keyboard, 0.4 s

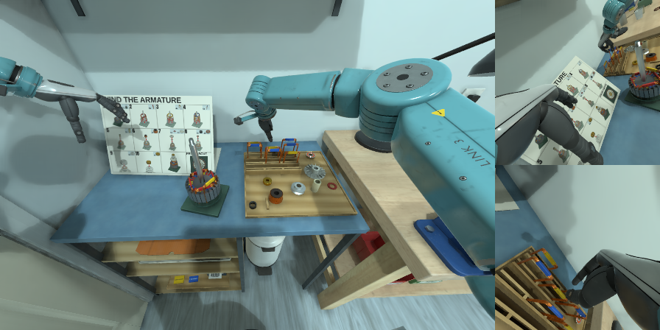R 87 345 546, 33 94 -4, 1 3 100, 4, tips 15 33 124, 15 61 126, 6 44 74. L -402 234 414, 15 99 -2, -57 7 -82, 96, tips 15 12 123, 21 -106 124, 4 -106 125. Base. Head -12 42. Camera 1300, 0 67 74, 100 0 0

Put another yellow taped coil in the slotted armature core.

R> d1 f3 w2
